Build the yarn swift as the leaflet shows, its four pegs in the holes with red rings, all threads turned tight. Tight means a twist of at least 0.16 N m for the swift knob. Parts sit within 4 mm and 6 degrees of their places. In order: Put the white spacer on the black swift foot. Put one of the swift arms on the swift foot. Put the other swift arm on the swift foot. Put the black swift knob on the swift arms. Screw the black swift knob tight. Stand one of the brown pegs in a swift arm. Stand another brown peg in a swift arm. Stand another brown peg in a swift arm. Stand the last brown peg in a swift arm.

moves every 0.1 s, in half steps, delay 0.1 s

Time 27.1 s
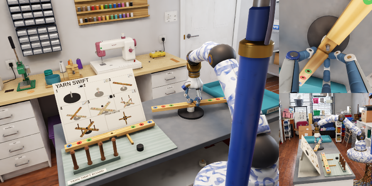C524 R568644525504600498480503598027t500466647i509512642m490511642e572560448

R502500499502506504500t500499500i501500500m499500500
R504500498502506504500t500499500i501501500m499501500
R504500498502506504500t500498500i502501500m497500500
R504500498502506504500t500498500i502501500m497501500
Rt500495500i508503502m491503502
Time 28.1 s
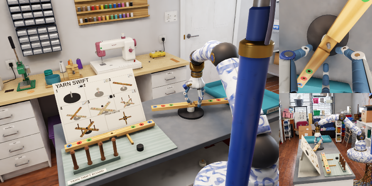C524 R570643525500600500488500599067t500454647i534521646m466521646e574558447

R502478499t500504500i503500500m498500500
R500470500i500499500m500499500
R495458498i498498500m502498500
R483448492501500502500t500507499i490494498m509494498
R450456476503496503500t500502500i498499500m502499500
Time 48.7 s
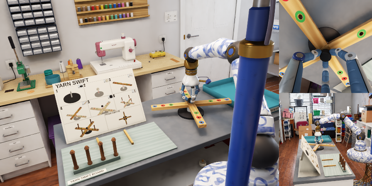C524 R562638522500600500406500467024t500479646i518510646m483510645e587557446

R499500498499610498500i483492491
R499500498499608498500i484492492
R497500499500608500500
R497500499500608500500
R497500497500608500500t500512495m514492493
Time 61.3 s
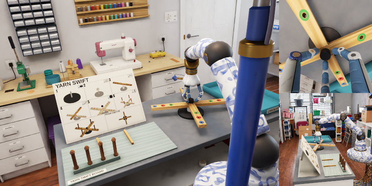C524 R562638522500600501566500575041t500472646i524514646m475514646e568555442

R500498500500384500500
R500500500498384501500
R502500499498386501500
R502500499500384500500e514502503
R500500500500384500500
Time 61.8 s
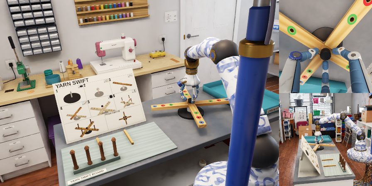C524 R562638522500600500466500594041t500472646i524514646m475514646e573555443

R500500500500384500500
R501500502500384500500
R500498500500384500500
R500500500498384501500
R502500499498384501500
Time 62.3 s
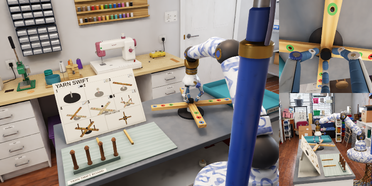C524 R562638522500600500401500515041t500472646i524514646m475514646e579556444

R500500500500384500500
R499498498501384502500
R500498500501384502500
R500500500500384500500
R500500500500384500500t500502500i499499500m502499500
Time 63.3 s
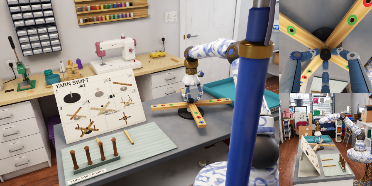C524 R562638522500600500525500403037t500473646i523513646m477513646e592559448

R503498503t500505500
R498496501500504500500t500505500i495497500m505497500
R497498499500516500500t500502499i497498499m503498499
R500500500500534500500t500506497i492495496m509495496
R500500500500560500500
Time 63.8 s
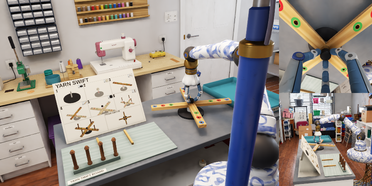C524 R562637522500600500530500404029t500477647i520511647m480512647e595561449

R500500500500584500500t500507497i491496495m509494495
R500498500502602499500t500508497i488495495m510492495
R500498500502612499500t500510496i485494493m513490493
R500498500502616499500t500513494i482492491m516488491
R500498500500616500500t500514493i480491489m518487489
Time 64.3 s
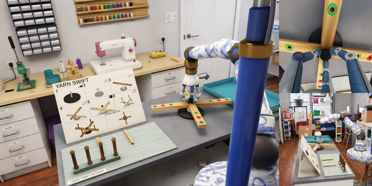C524 R562638522500600500447500415026t500479646i519510646m482512646e590558447

R500498500500616500500t500515493i480491489
R500498500500618500500
R500498500501618497500m518487489
R500498500501616497500i480491489
R500498500500616500500
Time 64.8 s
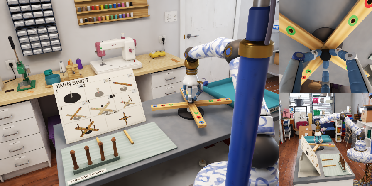C524 R562638522500600500400500507026t500479645i519510646m482511646e584556445

R501498502500616500500
R501498502500616500500e486498497
R501498502502616499500
R502498499502616499500
R502498499500618500500
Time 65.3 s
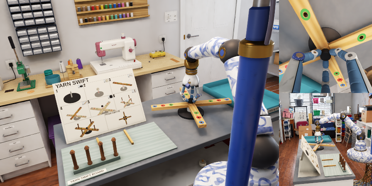C524 R562638522500600500458500591026t500479645i518510645m482511646e579555444

R503498501500616500500
R502498499500616500500
R502498499499616498500
R502498499499616498500i479492489m518486489
R502498499502616499500
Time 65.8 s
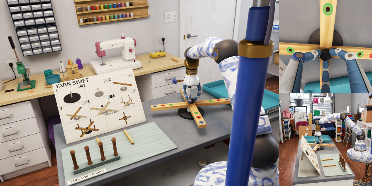C524 R561638522500600500560500580026t500479645i518510645m482511646e573555443

R502498499502616499500
R502498499500616500500
R502498499500618500500
R501498497499618498500
R499500498499616498500
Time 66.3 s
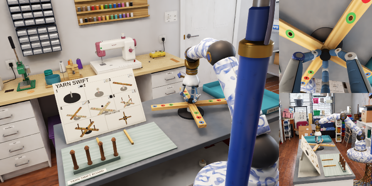C524 R562638522499600500599501485026t500479646i518510645m481510646e567556442

R499500498500616500500i481491490
R499498498500616500500
R499498498499616498500
R499500498499602498500
R500500500500578500500
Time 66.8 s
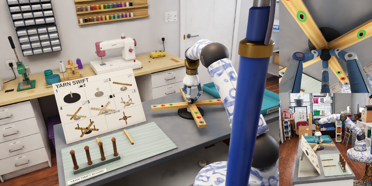C524 R562638522500600500535500406026t500479645i518510645m481510646e561557441

R502500499498560501500e456520499
R500498500498542501500e438530498
R498498501500520500500t500514494i483492491m519488489
R498498501
hold
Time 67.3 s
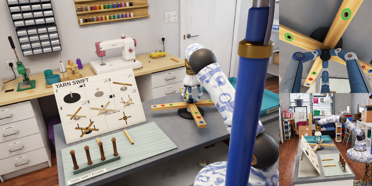C524 R562639521499600500495500400026t500479645i517510646m481510646e552561441

hold
R498498501500498500500t500507497i491496496m510494495
R498498501500494500500t500499500i499500500m500499500
R498498501500486500500i501500500m499500500
R497500499500476500500t500498500i501500500m499500500
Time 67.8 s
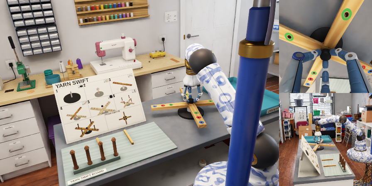C524 R562638522500600500500500400029t500478646i519511646m479511646e553561441

R500500500500454500500t500498500i501500500m498501500
R500500500500430500500t500497500i501501500
R502500499500406500500t500496500i503501499m496502500
R500498500500392500500t500498500
R502498499500386500500t500499500i503501500
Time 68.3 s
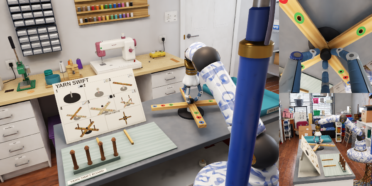C524 R561638522500600500564500423036t500474646i522513646m476512646e557559441

R500500500501384502500t500499500m499501500
R500500500501382502500t500498501i502501501m499501500
R502500499500384500500
R500500500500384500500m500501500
R500498500501384502500t500499500i501501500m500501500
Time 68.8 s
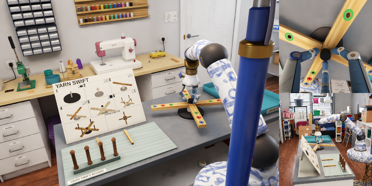C524 R561639522500600500598500519040t500472647i524514646m475514646e563557442

R500498500501384502500
R502500499500384500500
R500500500500384500500
R500498500500384500500
R500498500500384500500
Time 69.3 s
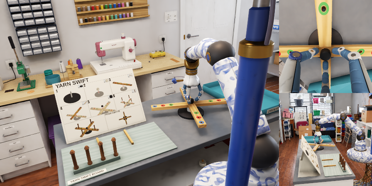C524 R562638522500600500529500596041t500471647i525515646m475514646e570555442

R500500500500384500500
R500500500498384501500
R502500499498384501500
R502500499500384500500e514500503
R500500500500384500500
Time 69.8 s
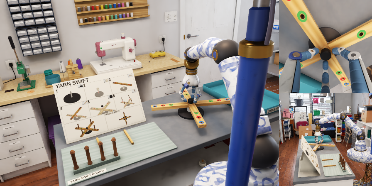C524 R562638522500600500430500571042t500471647i525515646m475514646e575555443

R498500501498384501500
R500500500498384501500
R502498499500384500500
R500498500500384500500
R500500500498384501500
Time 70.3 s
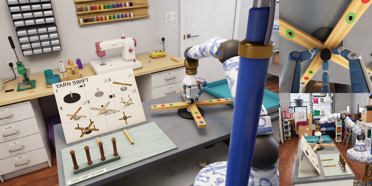C524 R562638522500600500404500472042t500471647i525515646m475514646e580556444

R500500500498384501500
R500500500501384502500
R500500500501384502500t500501500
R500500500500384500500t500504499i495497499m505497499
R500500500498388501500t500501500i500499500m500500501
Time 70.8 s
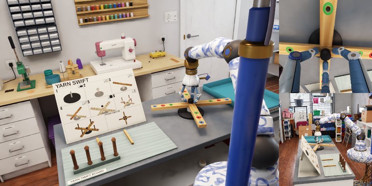C524 R562638522500600500479500402040t500472646i524514646m476514646e586557446

R500500500498410501500m500500501
R500500500500432500500i501501500m498501500e526510509
R499502498500446500500t500502500i498499500m503498499e556526519
R500500500500470500500t500505500i496498500m505497499e554526518
R503498501500496500500m504498500
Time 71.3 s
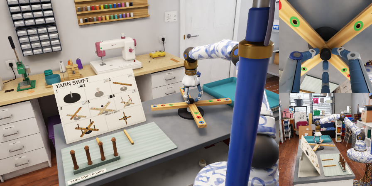C524 R562638522500600500537500407035t500474646i523513646m478513646e596562449

R497498499500512500500t500505500i496498500m503498500
R500500500500522500500t500501500i499500500m501500500
R500500500500546500500t500508496i490494495m510494495
R500500500500572500500t500516492i481489489m520488489
R500500500502594499500t500518491i477487486m523485486
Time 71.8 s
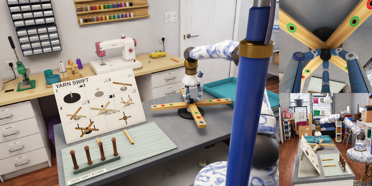C524 R562638522500600500496500400026t500479645i519510645m482512645e595561449

R500498500502608499500m521486487
R500498500502616499500t500517492i477488487m521485487
R500498500502618499500
R502498499502616499500m520485487
R502498499500616500500
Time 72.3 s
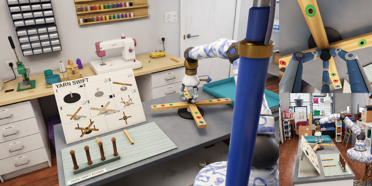C524 R562638522500600501416500446025t500479645i518510645m483511645e588557446

R502498499500618500500i478489488
R500498500500618500500
R500498500499616498500
R500498500499616498500i479489488m519486488
R502498499502616499500
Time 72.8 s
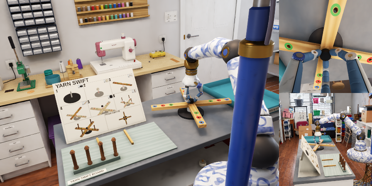C524 R562638522500600500413500549025t500479646i518510645m483511645e582556445

R502498499502616499500
R502498499500618500500
R500498500500618500500
R500498500499618498500
R500498500499618498500
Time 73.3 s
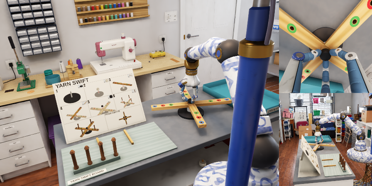C524 R562639522500600500502500600025t500479646i518510645m482511645e576555444

R502498499502616499500
R502498499502614499500
R500498500500602500500
R500498500500584500500
R499498498500550500500t500517492i480490489m518486488
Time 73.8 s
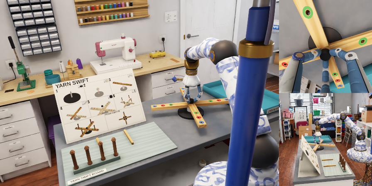C524 R562639522500600500583500556025t500479646i518510645m482511645e571555443

hold
Rt500511495i486494493m512489493
Ri486494494
hold
Rt500512495i486493493
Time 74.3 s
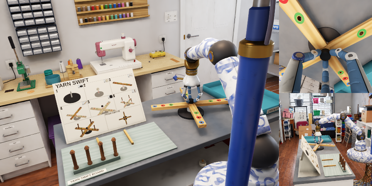C524 R562639522500600500587500549026t500479646i518511645m482510645e571555443

R500500500500506500500
R500502500500516500500
R500502500500524500500
R500502500500526500500
R500502500499528498500t500514494i485491492m515488491
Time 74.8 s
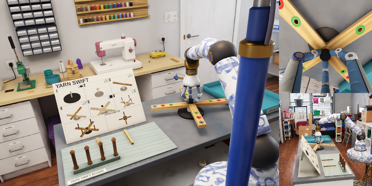C524 R562639522500600500593500536026t500479646i518511645m481510645e570555443

R500502500499528498500t500515493i483490491m518487490
R500502500500526500500t500517492i480489489m520486488
R500502500500526500500
R500502500500528500500
R500502500500528500500
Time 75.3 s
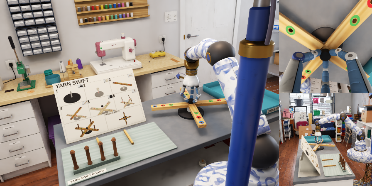C524 R562639522500600500599500511025t500479646i518510645m482511645e568556443

R500502500500528500500
R500502500500526500500
R500502500500526500500m518484488
R500502500500528500500
R500502500500524500500i479492490m516483489
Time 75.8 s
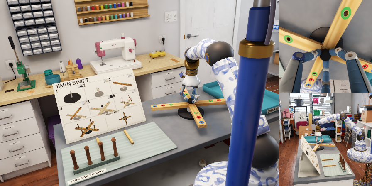C524 R562639522500600500599500487025t500479646i519509645m483512645e567556442

R500502500500518500500
R498502501500512500500
R499502503500510500500
R501502502500510500500
R500502500500510500500i479494490m515482489
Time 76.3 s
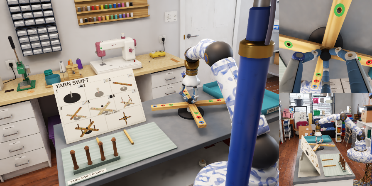C524 R562639521500600500597500476026t500479646i519508645m483512645e566556442

R500500500500498500500
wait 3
Rt500516492i478495489m515482489
Rt500510496i487496494m510491494
Rt500502499i498499499m502498499
R501498502t500499500i501500500m499500500
R501496502t500498500i501501500m498500500
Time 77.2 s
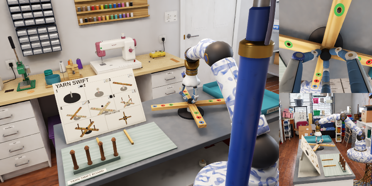C524 R562639522500600500597500477028t500477646i521509646m482513646e567556442

R500486500500500500500t500498500i501501500m498500500
R497464499t500498500i502502500m498500500
R487444490500494500500t500501500i499500500m501499500
R462436467503482501500t500501500i500501500m499500500
R435444441507468501500t500500501i500501500
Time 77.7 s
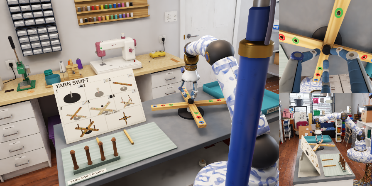C524 R556627517499600502599501486031t500476646i521510646m480512646e567552437

R416460421510458502500i500502501m498500501
R406476414510454502500
R403482411508454503500t500499500i500501501
R402482410508452503500m499500500
R402482410509452505500
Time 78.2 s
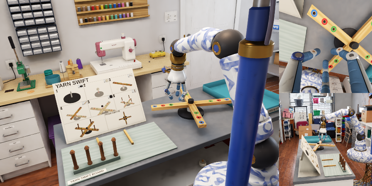C524 R533621497495599510597502525034t500475647i522512647m478513647e567541417

R401482412511452504500
R401484412511452504500
R403488411509452505500
R403492411509452505500
R402494414509450505500
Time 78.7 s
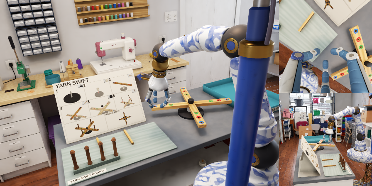C524 R506617473486598515577501564034t500475647i522512647m478513646e568537404

R401496412509450505500
R401496412509452507500
R402498414509452507500
R403498413509450507500
R402500414509450507500
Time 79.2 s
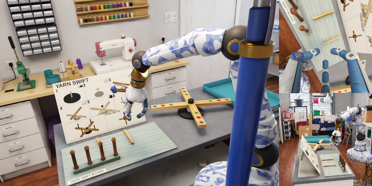C524 R478616449475595516540496592034t500475647i522512647m478513646e564537401

R413512425508456508500
R437540445506468504500
R462562467503482503500
R483570486501492502500
R497568497
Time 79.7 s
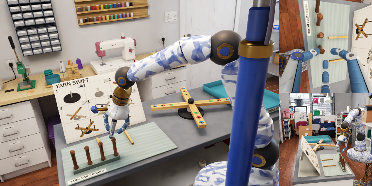C524 R463628436468594513516492598034t500475647i522512647m478513646e556540403

R503560503
R503544501
R503522501
hold
hold
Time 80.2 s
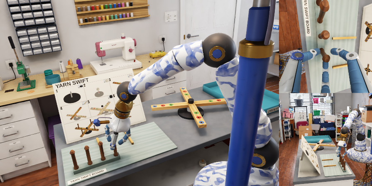C524 R463637436468594513516492598034t500475647i522512647m478513646e553541404

hold
R499498498t500503500i497499500m503498500
Rt500504499i495498499m504498499
R499498498t500502500i498499500m501499500
Rt500506500i495497500m505497500
Rt500510500m509495500
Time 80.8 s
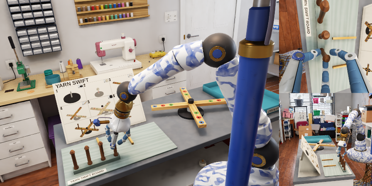C524 R463637436468594513516492598027t500478647i518511647m481511646e553541404

Rt500505500m509495500
Rt500505500i495497500m504498500
Rt500503500m503498500
Rt500501499i498499499m502499499
Rt500505497i493496496m508495496
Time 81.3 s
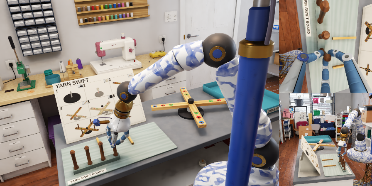C524 R463637436468594513516492598012t500486647i513508647m488507647e553541404

Rt500510495i487492492m514492492
R500496500t500510495
R500474500t500508497i491495495m510495495
R503448503
R521424513501506502500m509494495
